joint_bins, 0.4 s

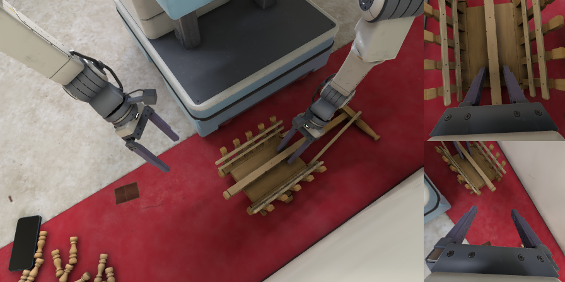R joints 78 67 128 96 30 -51, 446 -392 289, 45 27 -85, 75 -63 20, 80. L joints -28 106 83 131 39 -12, 546 -87 69, 3 -56 -83, -100 -6 0, 40. Torso joints 287. Camera 758 -392 875, -42 15 -89, 52 85 -10

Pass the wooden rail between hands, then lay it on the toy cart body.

128 128 128 128 128 128 255 130 123 136 130 130 124 141 128
